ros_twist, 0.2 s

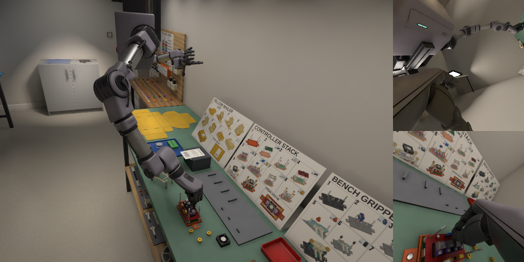R 204 -631 63, 7 -18 -98, 91 -39 13, 0, tips 14 41 125, 21 50 125, 5 44 70, -11 41 62, -27 38 57. L 359 107 498, 74 -64 18, 66 65 -39, 96, tips 15 12 123, 26 -105 124, 5 -106 125, -16 -106 122, -40 -102 103. Base. Camera 7 -1305 727, 24 87 -44, 97 -23 7

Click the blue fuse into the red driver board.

right_twist: {linear: {x: -0.001, y: -0.004, z: -0.010}, angular: {x: 0.00, y: 0.00, z: 0.00}}
right_gripper: {position: 0.000}
right_thumb: {thumb_x: 0.006, thumb_y: 0.014, thumb_z: 0.000}
right_index: {index_x: 0.001, index_y: -0.016, index_z: -0.005}
right_middle: {middle_x: 0.000, middle_y: 0.000, middle_z: 0.000}
right_ring: {ring_x: 0.001, ring_y: -0.005, ring_z: 0.007}
right_little: {little_x: 0.000, little_y: 0.000, little_z: 0.000}
left_twist: {linear: {x: 0.000, y: 0.000, z: 0.000}, angular: {x: 0.00, y: 0.00, z: 0.00}}
left_gripper: {position: 0.096}
left_thumb: {thumb_x: 0.000, thumb_y: 0.000, thumb_z: 0.000}
left_index: {index_x: 0.000, index_y: 0.000, index_z: 0.000}
left_middle: {middle_x: 0.000, middle_y: 0.000, middle_z: 0.000}
left_ring: {ring_x: 0.000, ring_y: 0.000, ring_z: 0.000}
left_little: {little_x: 0.000, little_y: 0.000, little_z: 0.000}
cmd_vel: {linear: {x: 0.000, y: 0.000}, angular: {z: 0.00}}
